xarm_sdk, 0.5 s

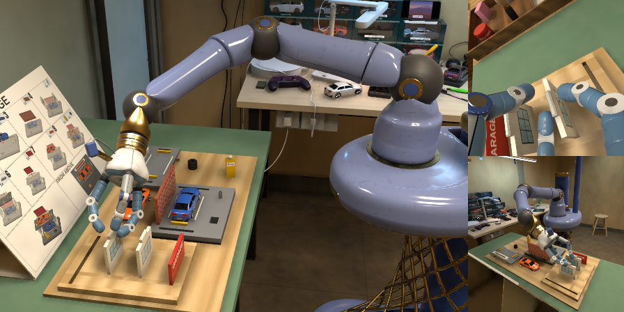R 698 167 101, 26 78 -57, 32 -63 -71, 28, tips 0 -22 147, 19 11 147, -19 11 146. Base. Camera 610 977 684, -14 -86 -49, -99 16 0
arm.set_servo_cartesian([697.8, 167.2, 100.9, -129.1, -24.2, 0.1])
arm.set_gripper_position(168)
arm.move_thumb(0.0, -22.1, 146.8)
arm.move_index(19.1, 11.2, 146.9)
arm.move_middle(-18.9, 11.1, 146.4)
base.move(0.0, 0.0, 0.0)

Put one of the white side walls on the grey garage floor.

arm.set_servo_cartesian([698.3, 167.0, 71.2, -128.9, -24.1, 0.0])
arm.set_gripper_position(166)
arm.move_thumb(0.0, -21.5, 146.8)
arm.move_index(19.1, 11.4, 146.9)
arm.move_middle(-19.0, 11.2, 146.3)
base.move(-0.1, -0.1, 0.0)
